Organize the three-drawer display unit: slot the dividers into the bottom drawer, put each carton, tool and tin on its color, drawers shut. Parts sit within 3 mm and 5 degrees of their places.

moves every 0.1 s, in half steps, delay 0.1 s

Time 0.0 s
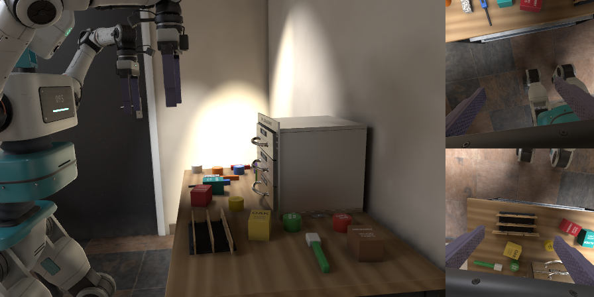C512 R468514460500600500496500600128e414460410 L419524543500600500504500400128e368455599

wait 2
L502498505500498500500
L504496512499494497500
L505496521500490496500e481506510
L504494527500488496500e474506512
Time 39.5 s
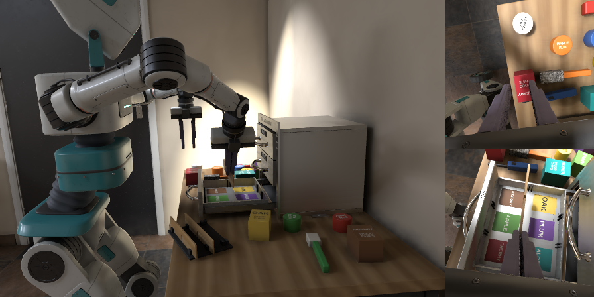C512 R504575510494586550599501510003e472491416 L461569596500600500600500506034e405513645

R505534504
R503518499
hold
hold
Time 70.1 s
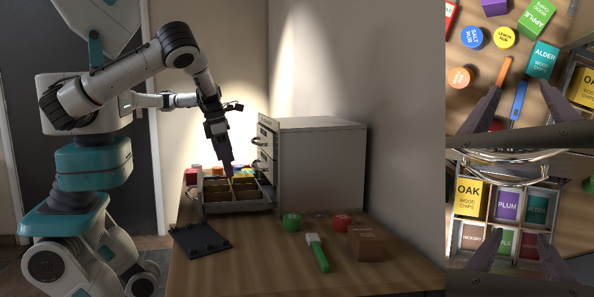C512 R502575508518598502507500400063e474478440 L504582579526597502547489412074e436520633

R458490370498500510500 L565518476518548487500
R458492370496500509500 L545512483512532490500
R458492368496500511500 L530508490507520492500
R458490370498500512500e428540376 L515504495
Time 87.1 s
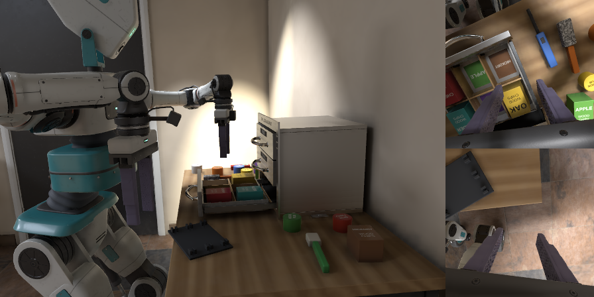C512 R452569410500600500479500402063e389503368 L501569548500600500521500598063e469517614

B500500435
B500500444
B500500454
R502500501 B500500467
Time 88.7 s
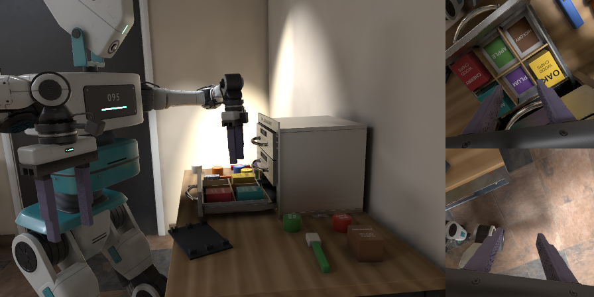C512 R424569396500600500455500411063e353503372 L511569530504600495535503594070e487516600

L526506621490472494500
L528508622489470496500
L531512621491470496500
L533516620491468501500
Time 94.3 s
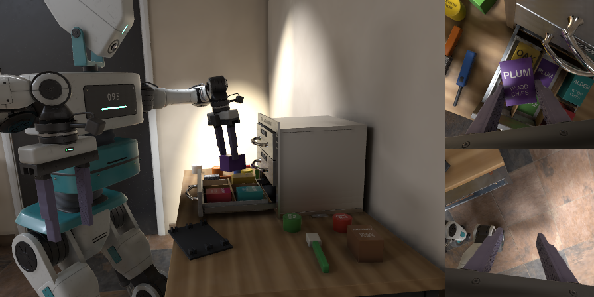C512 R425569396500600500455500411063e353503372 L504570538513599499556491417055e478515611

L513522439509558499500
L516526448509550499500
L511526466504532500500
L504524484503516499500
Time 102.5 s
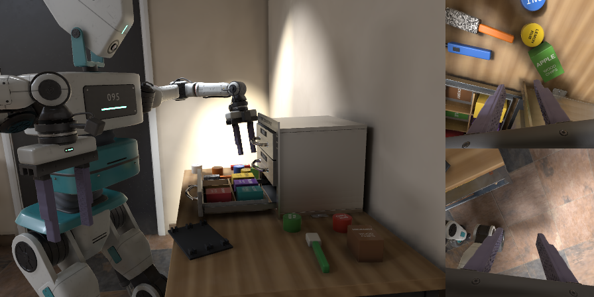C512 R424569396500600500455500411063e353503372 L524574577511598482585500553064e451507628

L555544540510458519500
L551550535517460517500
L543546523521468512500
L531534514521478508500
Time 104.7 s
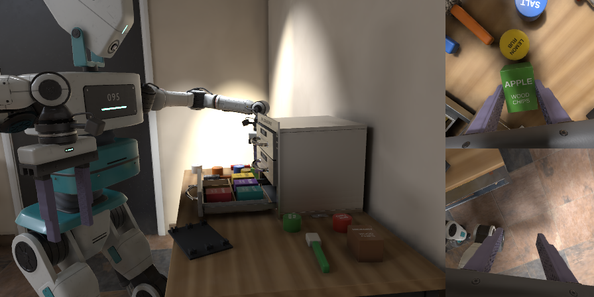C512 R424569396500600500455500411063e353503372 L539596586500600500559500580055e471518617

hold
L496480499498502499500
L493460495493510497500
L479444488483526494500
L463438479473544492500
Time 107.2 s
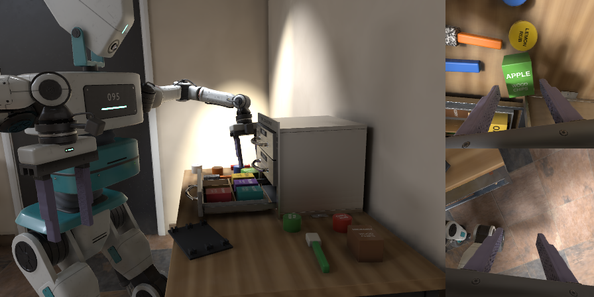C512 R424569396500600500455500411063e353503372 L527587578510597476593500536074e454508627

hold
L500502500
L501518498
L501534498
L502536501501500503500
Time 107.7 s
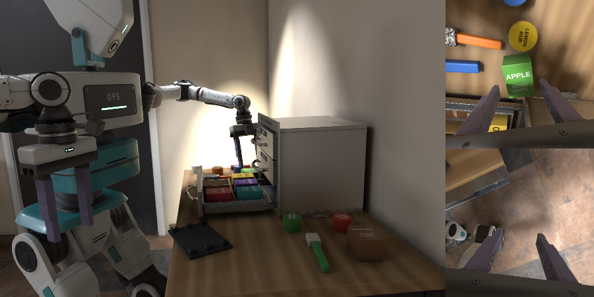C512 R424569396500600500455500411063e353503372 L527588578510597476593500536074e454508627

L500532500501500503477
L500520500500500500500
hold
hold
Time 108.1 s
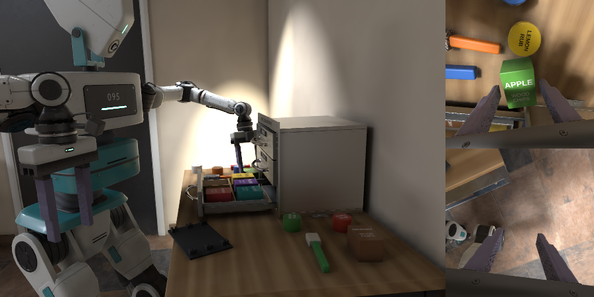C512 R424569396500600500455500411063e353503372 L527595577509597476593500536062e456509626

L500500500
hold
L500500500500500500495
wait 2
L498484499500502500500
L492468499501506498500
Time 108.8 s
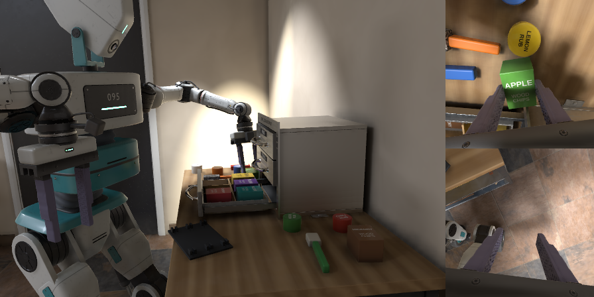C512 R424569396500600500455500411063e353503372 L527595578509597476593500536054e456509626

L478462496503518497500
L461462489506532496500
L442456478508552497500
L427448468513568501500
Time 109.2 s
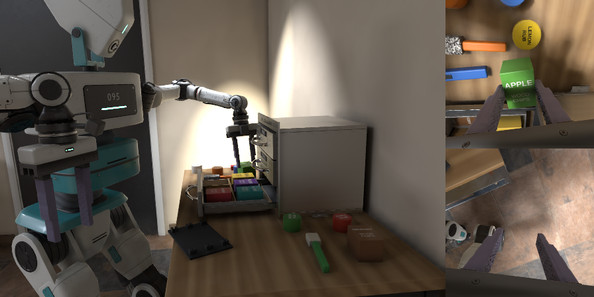C512 R424569396500600500455500411063e353503372 L520586576508597478598497518054e452507628

L419446454516580504500
L420448439514586508500
L429456422511588511500
L440466406506588511500
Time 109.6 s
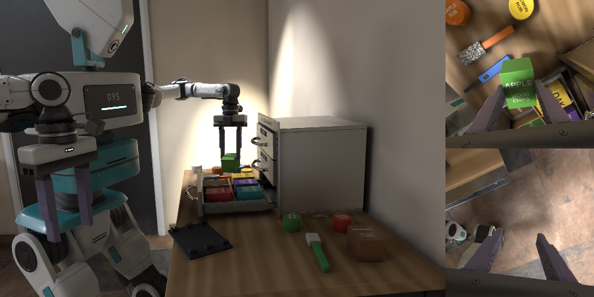C512 R424569396500600500455500411063e353503372 L503575565494599488591500459054e453507627

L452478390500588511500
L461490378494588510500e612542419
L472508378492580510500e603538411
L484524387490570509500e587532407
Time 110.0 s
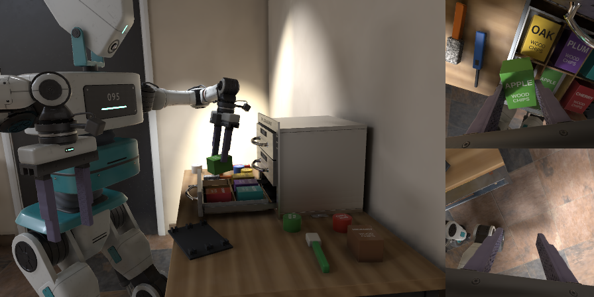C512 R424569396500600500455500411063e353503372 L493571541482598496546505411054e474516614

L490536404490556509500e563534419
L494538425490542505500
L496536455492524503500
L499530480497510501500
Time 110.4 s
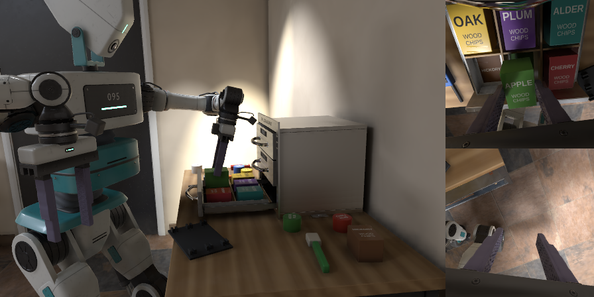C512 R425569396500600500455500411063e353503372 L491579522475597498509501400054e489523596

L500518494
hold
hold
hold
hold
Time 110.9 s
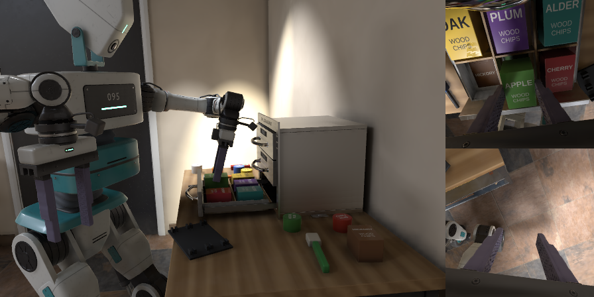C512 R424569396500600500455500411063e353503372 L491582521475597498507500400054e490526594

L501514503
L501530503499500502500
L502534501
L502528501500500500510
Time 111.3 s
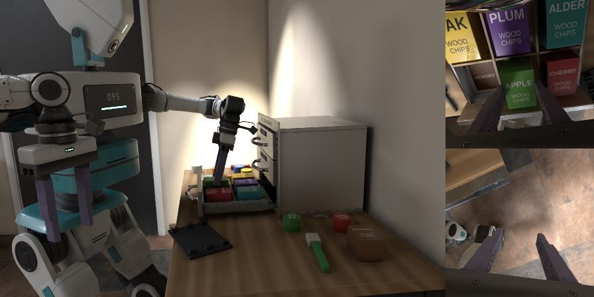C512 R424569396500600500455500411063e353503372 L491586521474596498507500400054e490527594

L500516500500500500508
L498506499
hold
L500500500
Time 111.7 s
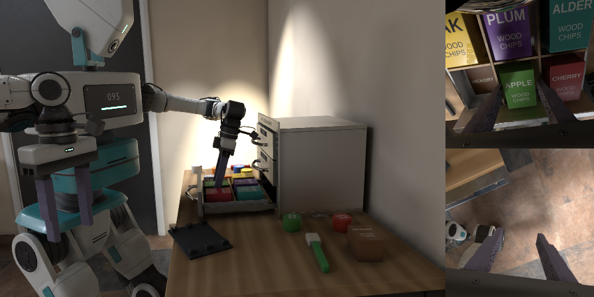C512 R424569396500600500455500411063e353503372 L491589521474596498507500400064e489528594

hold
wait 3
L500476500
L501454503
L504446512500500496500
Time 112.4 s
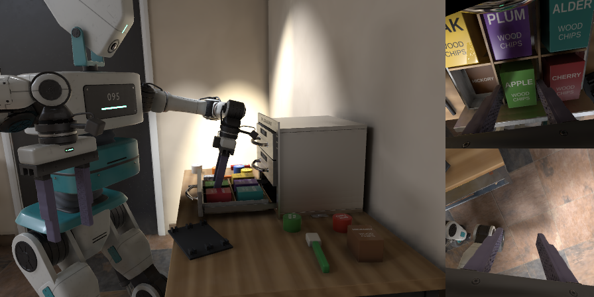C512 R424569396500600500455500411063e353503372 L491587521474596498507500400062e489527594

L506448528502500490500
L510452557503500482500
L517456579500500477500
L518464582501500475500
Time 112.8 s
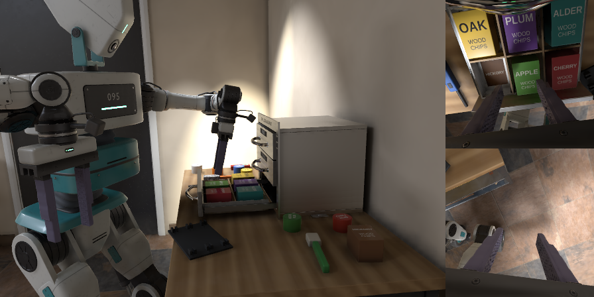C512 R425569396500600500455500411063e353503372 L493576527482598499507500400062e487522600

L516472570502500477500
L511482549503500486500
L507488533503500493500
L504494517501500496500
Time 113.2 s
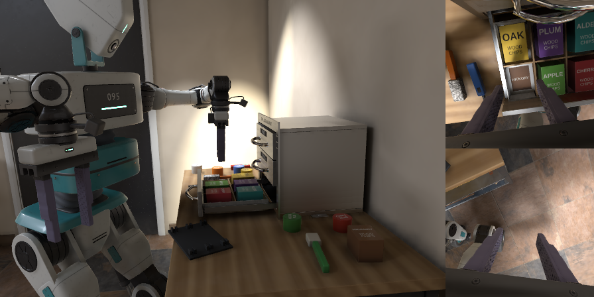C512 R424569396500600500455500411063e353503372 L496570542498600499507499400062e475516613

L502498505501500498500
L500500500
hold
hold
B500500506
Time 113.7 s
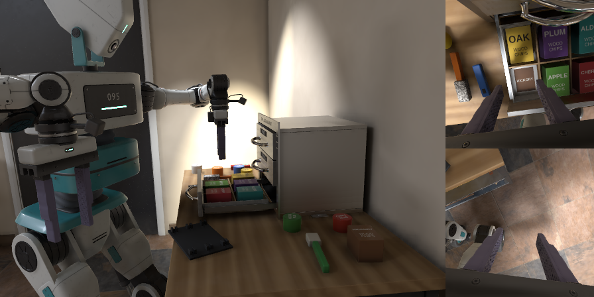C512 R424569396500600500455500411063e353503372 L497569545500600500507500400062e474515615

B500500516
B500500528
R502500501 B500500539
L499500502 B500500549
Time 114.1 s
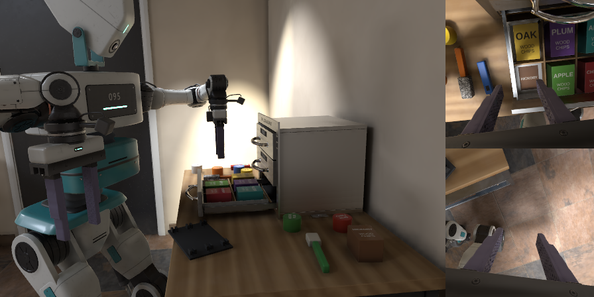C512 R429569398500600500459500409063e359503370 L495569549500600500511500401062e469515619

B500500558
B500500565
L499502502 B500500571
R502500501 B500500575
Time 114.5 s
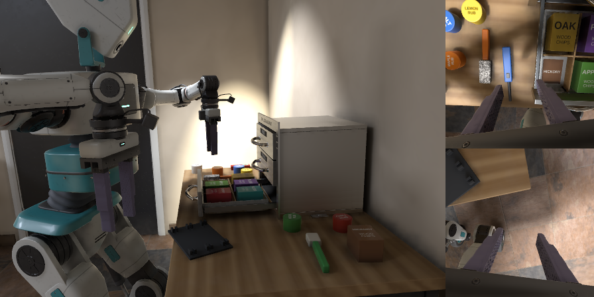C512 R447569407500600500475500403063e383503368 L486569567500600500528500404062e448515631

B500500577
B500500577
B500500576
B500500573
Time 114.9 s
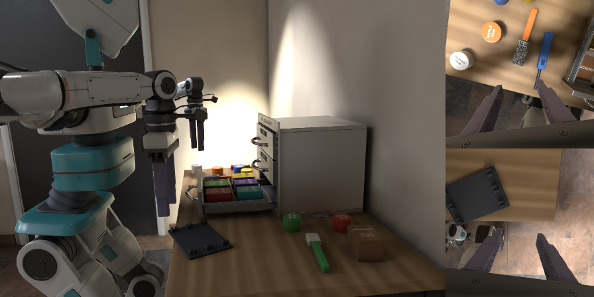C512 R469569424500600500498500400063e415503371 L469569589500600500549500413062e418515642

B500500568
B500500562
B500500554
R498500499 B500500545
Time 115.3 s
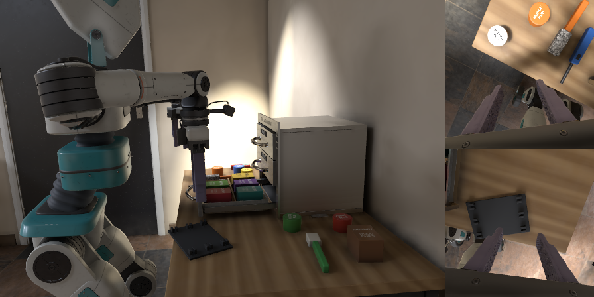C512 R484569443500600500519500402063e443503380 L450569604500600499567500425062e389515646

B500500535
L503498499 B500500523
B500500511
R499500497 L503500499
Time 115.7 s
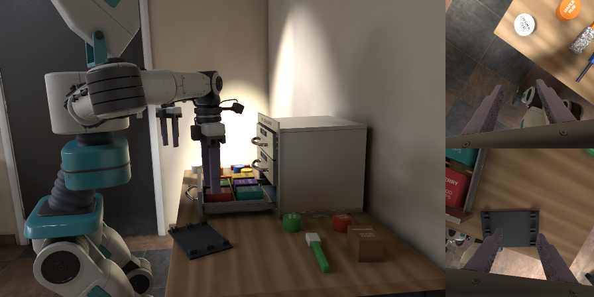C512 R491569454500600500530500404063e457503387 L439569611500600499574500433062e373515645

hold
hold
hold
B500500502
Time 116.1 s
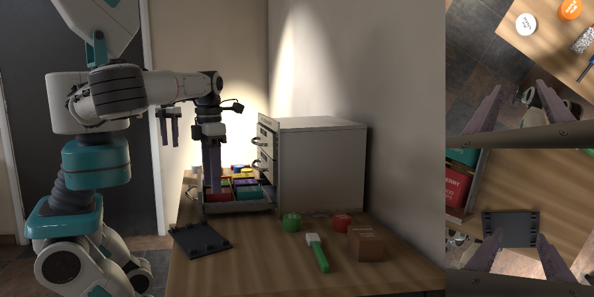C512 R491569454500600500530500405063e457503387 L439569611500600499575500433062e373515645

B500500512
B500500528
B500500545
R501500503 L497500501 B500500557
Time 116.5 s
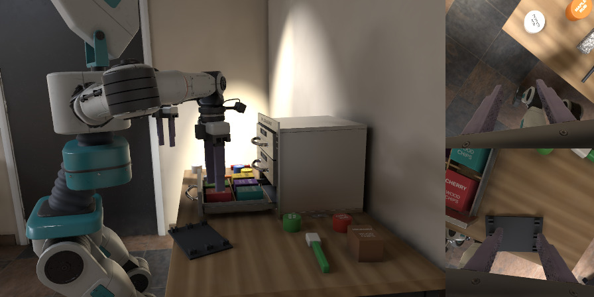C512 R494569460500600500535500406063e461503390 L433569614500600500578500438062e368515644

L497500501 B500500561
B500500557
B500500547
B500500532
